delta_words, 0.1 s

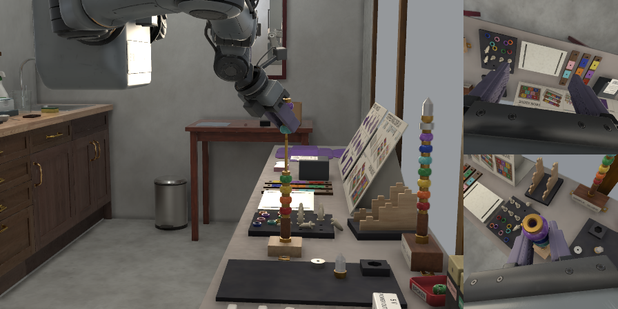R 121 137 1307, 58 67 47, 62 3 -79, 27. L 40 9 1782, 0 100 0, 9 0 100, 94. Base. Camera 1242, 0 15 99, 100 0 0

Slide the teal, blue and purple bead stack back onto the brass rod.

R right 2 up 23 away 21 tipnear 1 close 27 L up 1 tipaway 0 B500500500
